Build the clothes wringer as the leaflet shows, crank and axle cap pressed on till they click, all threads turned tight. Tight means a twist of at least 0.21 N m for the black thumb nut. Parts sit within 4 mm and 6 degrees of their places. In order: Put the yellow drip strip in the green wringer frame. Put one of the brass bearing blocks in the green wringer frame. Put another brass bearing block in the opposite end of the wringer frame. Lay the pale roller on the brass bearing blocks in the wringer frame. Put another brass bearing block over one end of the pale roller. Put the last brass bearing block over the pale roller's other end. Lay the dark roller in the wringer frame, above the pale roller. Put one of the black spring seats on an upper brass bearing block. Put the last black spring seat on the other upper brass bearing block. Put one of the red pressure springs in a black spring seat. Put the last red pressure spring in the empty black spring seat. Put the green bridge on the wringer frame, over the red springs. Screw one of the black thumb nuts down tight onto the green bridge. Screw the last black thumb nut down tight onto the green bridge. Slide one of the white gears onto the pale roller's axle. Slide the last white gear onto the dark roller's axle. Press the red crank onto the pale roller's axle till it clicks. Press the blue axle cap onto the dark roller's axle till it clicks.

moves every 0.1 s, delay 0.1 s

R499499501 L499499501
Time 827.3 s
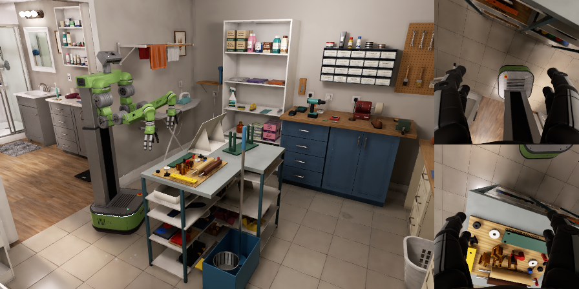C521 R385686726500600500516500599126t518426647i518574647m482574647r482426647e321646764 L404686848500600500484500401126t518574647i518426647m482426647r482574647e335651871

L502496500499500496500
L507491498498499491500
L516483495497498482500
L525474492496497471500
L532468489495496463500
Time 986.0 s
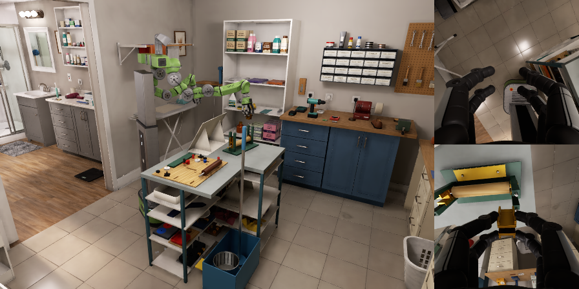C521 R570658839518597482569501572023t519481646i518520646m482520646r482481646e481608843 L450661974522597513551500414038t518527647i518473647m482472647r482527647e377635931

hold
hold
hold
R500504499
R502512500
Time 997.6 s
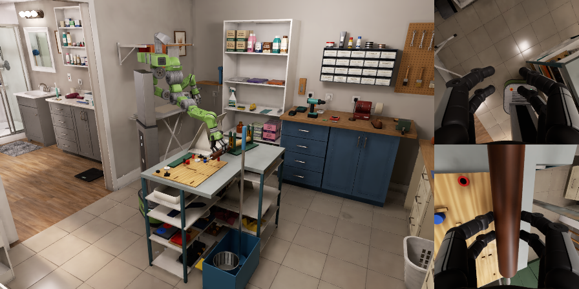C521 R510696726529594482580466450036t519476646i518527646m482527646r482475646e444629796 L450661974522597513551500414038t518527647i518473647m482472647r482527647e376633930

R535473547501502500500e510498523
R533473549501503499500e510496522
R532472550500503499500 Le502503500
R531473551500502500500
R529473552501502500500
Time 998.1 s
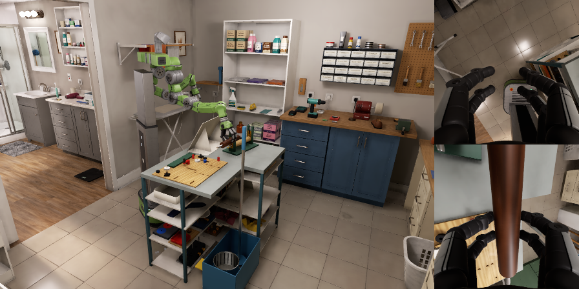C521 R529682753528594480577466447036t519476646i518527646m482527646r482475646e449627811 L450661974522597513551500414038t518527647i518473647m482472647r482527647e377634931

R527472553501503500500
R524474554500503500500
R523474555500502499500
R521476556501502499500
R519480557501503500500
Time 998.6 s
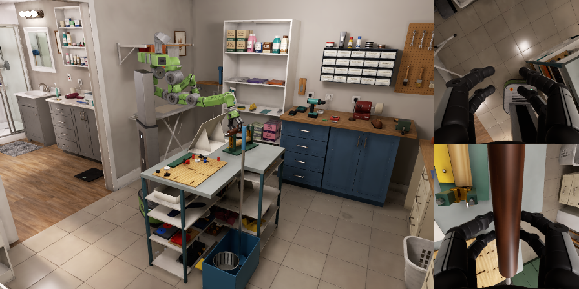C521 R542669781527594479575466443036t519476646i518527646m482527646r482475646e453621822 L450661974522597513551500414038t518527647i518473647m482472647r482527647e377634930

R518486559
R517491560500502500500
R516496558500503500500
R514498554
R510499541501501500500
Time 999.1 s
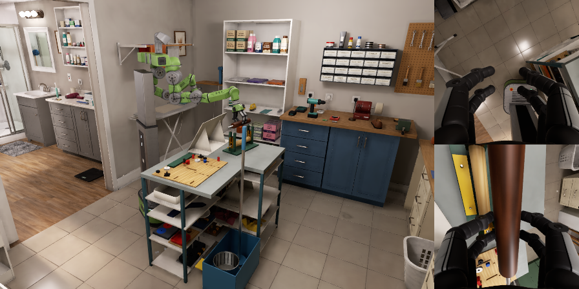C521 R551666811526594478572466439036t519476646i518527646m482527646r482475646e459618833 L450661974522597513551500414038t518527647i518473647m482472647r482527647e377634930

R505499526501501500500
R501497512
R498498503500500499500
R498497500
hold
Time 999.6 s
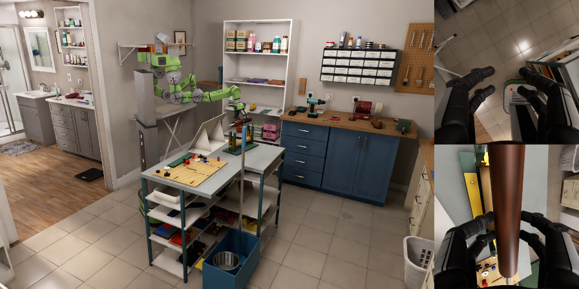C521 R553666818526594478571466438036t519476646i518527646m482527646r482475646e460617835 L450661974522597513551500414038t518527647i518473647m482472647r482527647e376634930

hold
hold
R498498501
hold
hold
hold
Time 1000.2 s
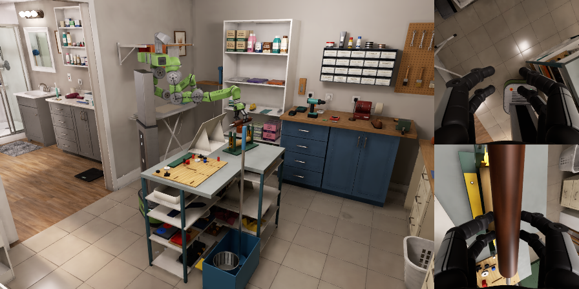C521 R553666818526594478571466438036t519476646i518527646m482527646r482475646e460617835 L450661974522597513551500414038t518527647i518473647m482472647r482527647e377634930

R497503501
R496511501
R496526501
R497537501500499500500
R498543501
R498541501
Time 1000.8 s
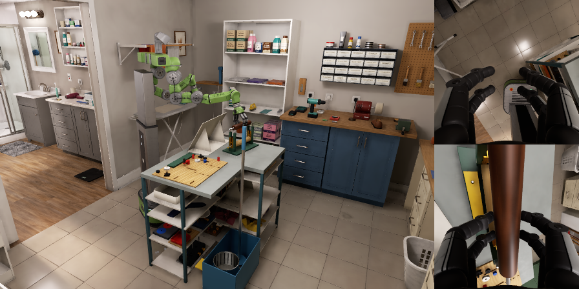C521 R552679818526594478572466439036t519476646i518527646m482527646r482475646e459623835 L450661974522597513551500414038t518527647i518473647m482472647r482527647e377634930

R498532500
R498521500
R498511501
R497508501t500531485i500454475m500454476r500542477
R497506500
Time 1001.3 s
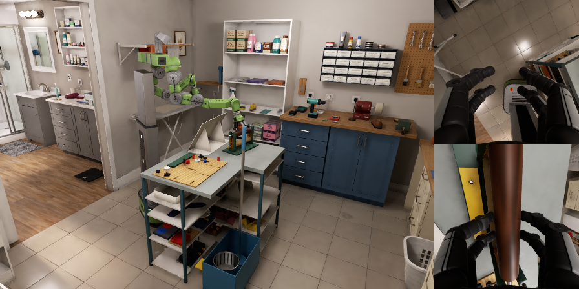C521 R552692818525594478572466439036t519476646i518528646m482527646r482476645e459627835 L450661974522597513551500414038t518527647i518473647m482472647r482527647e376634930

Rm500453475r500543477
R498499500
hold
hold
hold
R498501500
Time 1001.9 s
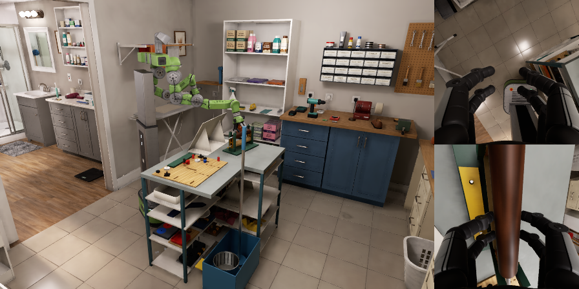C521 R552694818526594478572466439036t519476646i518528646m482527646r482476645e459628835 L450661974522597513551500414038t518527647i518473647m482472647r482527647e376634930

R498506500
R498510500
R497512500
R497509500
R497505500
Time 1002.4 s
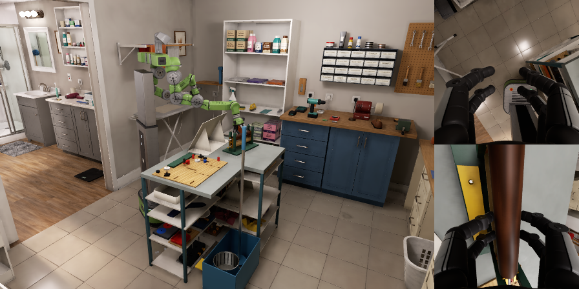C521 R552698818526594478572466439036t519476646i518528646m482527646r482476645e459629835 L450661974522597513551500414038t518527647i518473647m482472647r482527647e376634930

hold
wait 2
R498499500t500517494i500474490m500474491r500524491
Rt500499500i500499500m500499500r500501500
Ri500501500m500501500r500499500
Rt500499500i500501500m500501500r500499500
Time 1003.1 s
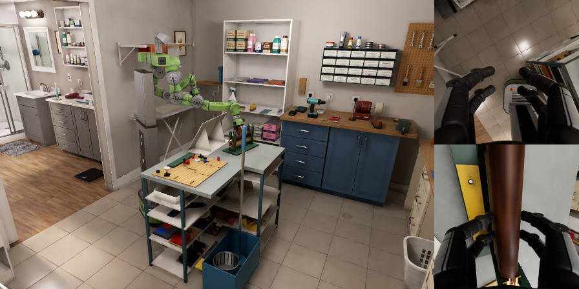C521 R552699818526594478572466439039t519474646i518529646m482528646r482474646e459630835 L450661974522597513551500414038t518527647i518473647m482472647r482527647e376634930

Rt500499500i500501500m500501500r500499500
Rt500498500i500502500m500502500r500499500
Rt500493500i500506500m500506500r500493500
hold
Ri500503500m500503500
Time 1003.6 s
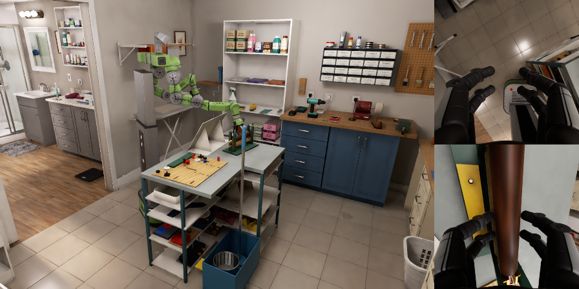C521 R552699818526594478572466439048t519469646i518533646m482533646r482469646e459630835 L450661974522597513551500414038t518527647i518473647m482472647r482527647e377634930

hold
R498496500
R498492500
R499480500
R499466500
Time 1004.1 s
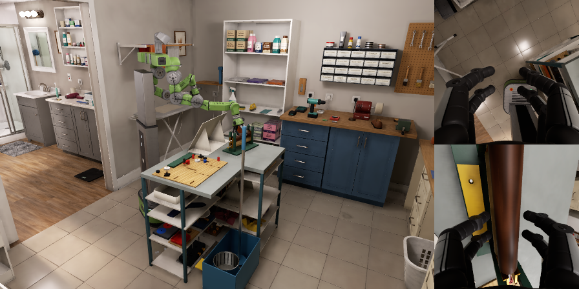C521 R552698818526594478572466439053t519466646i518535646m482535646r482466646e459629835 L450661974522597513551500414038t518527647i518473647m482472647r482527647e377634930

R499451500
R498443500
R500440501499497498500
R502442501496492495500
R504448501493484490500
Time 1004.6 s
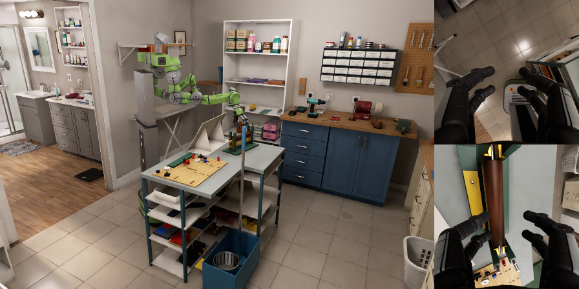C521 R552671818529593478573464442053t519466646i518535646m482535646r482466646e457620835 L450661974522597513551500414038t518527647i518473647m482472647r482527647e377634930

R507454501491477485500e479511500 Le501499500
R508460501491473482500
R508463500492472481500
R506469499494476483500
R504479499496483487500
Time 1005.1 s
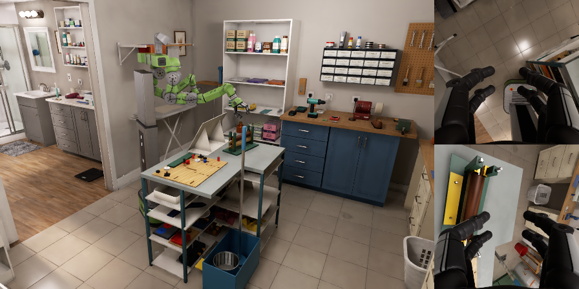C521 R557649819562577485575437481053t519466646i518535646m482535646r482466646e445626834 L450661974522597513551500414038t518527647i518473647m482472647r482527647e377634930

R503489500498491492500
hold
R500499500500499499500
hold
hold
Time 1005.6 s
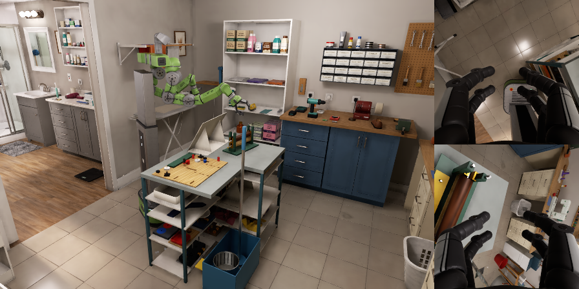C521 R559645819570571491570429491053t519466646i518535646m482535646r482466646e443628833 L450661974522597513551500414038t518527647i518473647m482472647r482527647e377634930

hold
hold
L498499501
hold
hold
hold
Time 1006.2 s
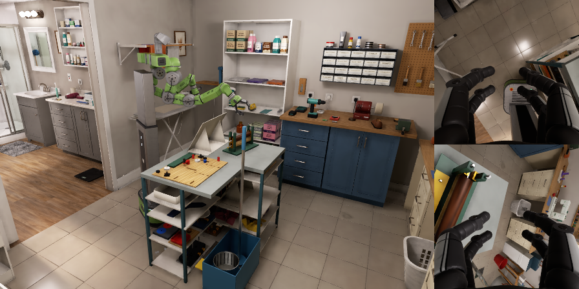C521 R559645819570571491570429491053t519466646i518535646m482535646r482466646e443628833 L450661975522597513551500414038t518527647i518473647m482472647r482527647e376634930

B498500498
B493499490
B485499478
B476499465
R495498497 B467499454
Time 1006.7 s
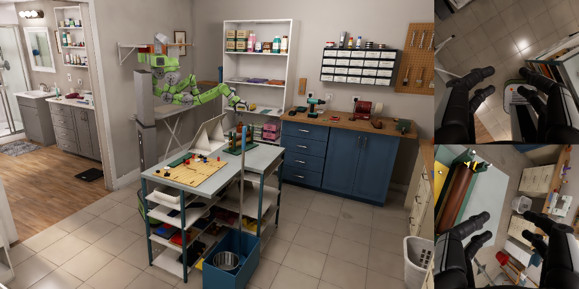C521 R554645810570571488570429489053t519466646i518535646m482535646r482466646e440628830 L452662970522597512547500412038t518527647i518473647m482472647r482527647e376634929

B460498445
B454498436
B450499429
B446499423
B444499420
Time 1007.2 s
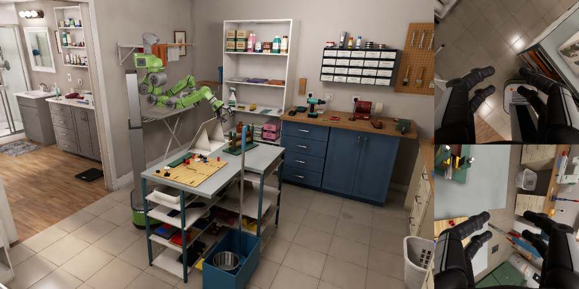C521 R511645753565571472565429472053t519466646i518535646m482535646r482466646e403628801 L451661934525597507524500403038t518527647i518473647m482472647r482527647e367634913

B442500418
B442500418
B443499420
B446499424
B450499430
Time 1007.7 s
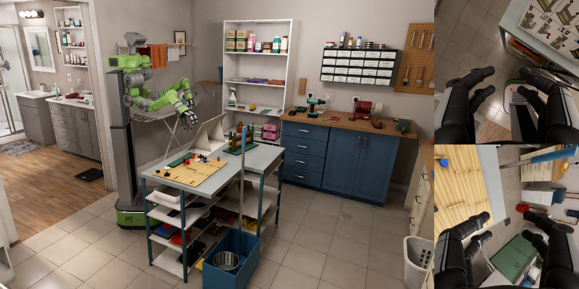C521 R445645705554571454554429454053t519466646i518535646m482535646r482466646e356628781 L439661895526597499495500400038t518527647i518473647m482472647r482527647e354634899

B456499437
B462499446
B469499455
B476499466
B485499478
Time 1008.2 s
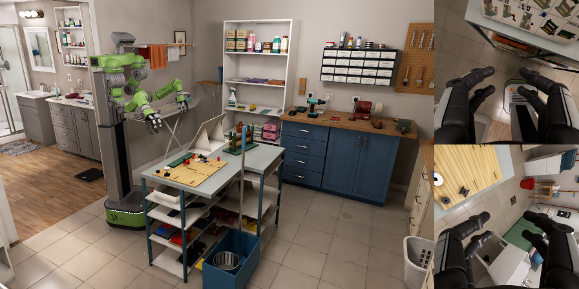C521 R400644686546570446545429446053t519466646i518535646m482535646r482466646e328628777 L427661874525597495478500402038t518527647i518473647m482472647r482527647e345634893

B493499490
B499500495
B502502493
B504504485
B505506477
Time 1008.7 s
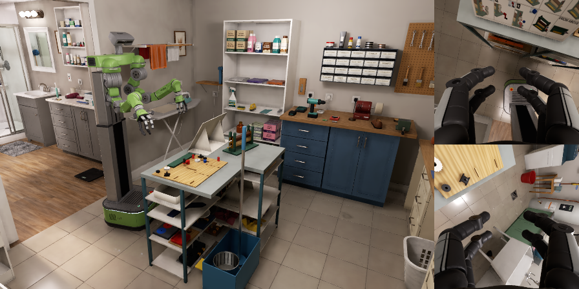C521 R391645683543571444543429444053t519466646i518535646m482535646r482466646e321628776 L426661870525597494474500403038t518527647i518473647m482472647r482527647e343634892

B506507470
B507509464
L498499501 B508510458
B510512451
B511513445
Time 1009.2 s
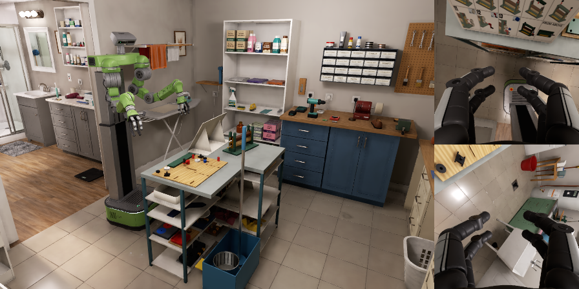C521 R374645676536571439535429439053t519466646i518535646m482535646r482466646e316628777 L432661856524597490462500407038t518527647i518473647m482472647r482527647e351634889

B513515440
B513516436
B515517431
B515517426
B517518422
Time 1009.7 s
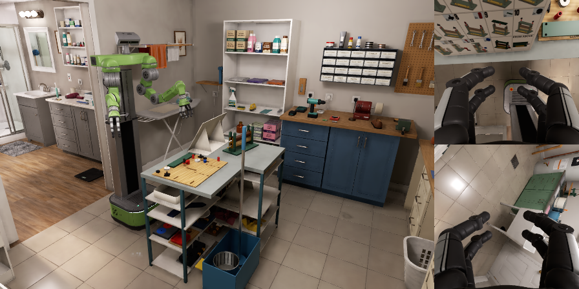C521 R337644668519571432519429432053t519466646i518535646m482535646r482466646e306628780 L439661828521597485440500420038t518527647i518473647m482472647r482527647e370634879

B517519419
B518520417
B518520415
B519520413
B519520411
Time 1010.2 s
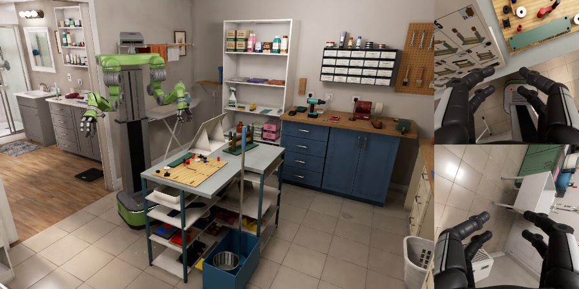C521 R292645670498571429498429429053t519466646i518535646m482535646r482466646e296628787 L437661793515597479419500442038t518527647i518473647m482472647r482527647e386634862

R499499501 B519521410
B519521411
B519521412
B519520413
B518520414
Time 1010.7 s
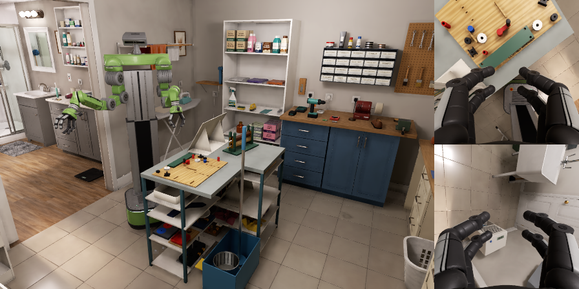C521 R247644688476571433476429434053t519466646i518535646m482535646r482466646e287628797 L423661758508597476405500470038t518527647i518473647m482472647r482527647e397634840

B517520417
B517519419
B517518422
B516517426
B514517431
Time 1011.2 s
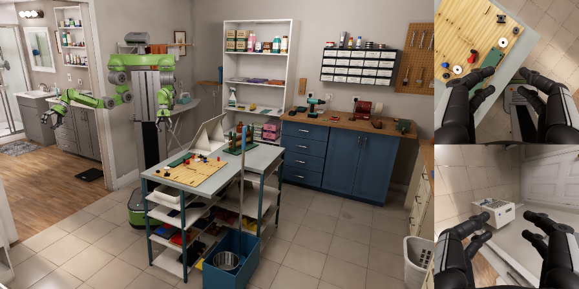C521 R216644712459571442459429442053t519466646i518535646m482535646r482466646e284628806 L405661734501597474400500496038t518527647i518473647m482472647r482527647e401634822

B513516436
B512515440
B511513445
B510511451
B509510458
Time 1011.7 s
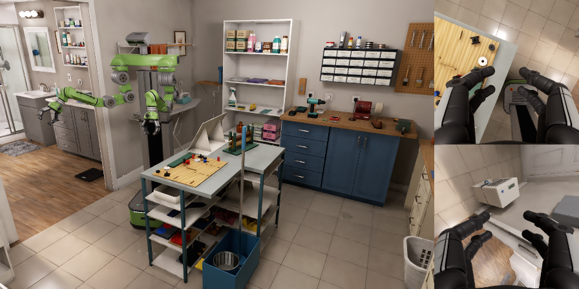C521 R196644738447571452448429453053t519466646i518535646m482535646r482466646e283628816 L385661719495597475402500518038t518527647i518473647m482472647r482527647e400634804

B508509464
B506508470
B505506477
B503504484
B502502491
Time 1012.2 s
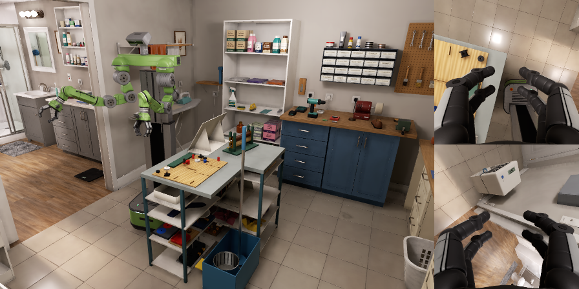C521 R188645753442571459443429459053t519466646i518535646m482535646r482466646e283628821 L373661712493597475404500529038t518527647i518473647m482472647r482527647e398634795

hold
hold
hold
hold
hold
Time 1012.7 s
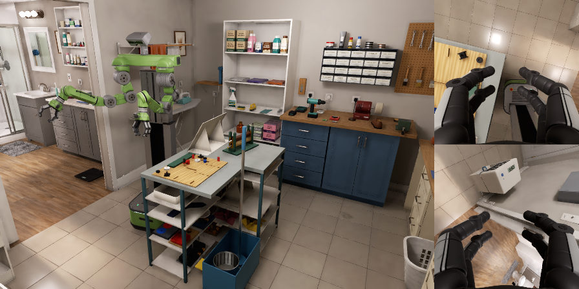C521 R187645755442571459442429460053t519466646i518535646m482535646r482466646e283628821 L372661712492597475405500530038t518527647i518473647m482472647r482527647e397634794

L506505498501495500500t500499500i500501500m500501500r500499500
L511511494502488500500
L519520489503477500500
L526528484504468500500
L531534481505462500500
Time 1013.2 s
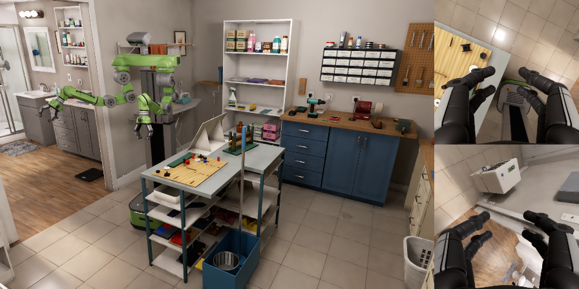C521 R187645754442571459442429460053t519466646i518535646m482535646r482466646e283628821 L378667708498597478400500507036t518526647i518474647m482473647r482527647e397636792

L533536479505459501500
L534536479505459501500
L535536479505459502500
L535536480504459503500
L534536480503459503500
